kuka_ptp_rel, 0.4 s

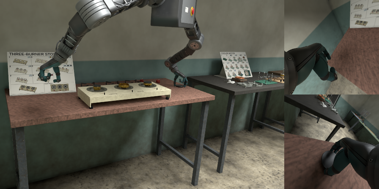R joints -26 38 17 67 20 -83 134, 104 -687 14, 0 0 -100, -91 -42 0, 67, tips 15 5 125, 24 87 125, 6 88 125, -10 40 63. L joints 28 70 -62 106 21 -53 82, 487 399 176, 0 -1 -100, -92 -39 0, 18, tips 17 -24 106, 17 -71 107, 6 -43 74, -10 -40 66. Torso joints 588. Base. Camera -439 1311 490, 39 -88 -27, -90 -42 6

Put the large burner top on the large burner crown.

R: PTP_REL {A1 -5.59, A2 -0.94, A3 -0.46, A4 11.49, A5 -1.92, A6 -2.54, A7 0.62}
R: GRIP(51.9)
R: SET_thumb({thumb_x -0.1, thumb_y 1.0, thumb_z -0.5})
R: SET_middle({middle_x 0.0, middle_y -1.2, middle_z -0.1})
R: SET_ring({ring_x 0.0, ring_y 0.0, ring_z -2.6})
L: GRIP(18.6)
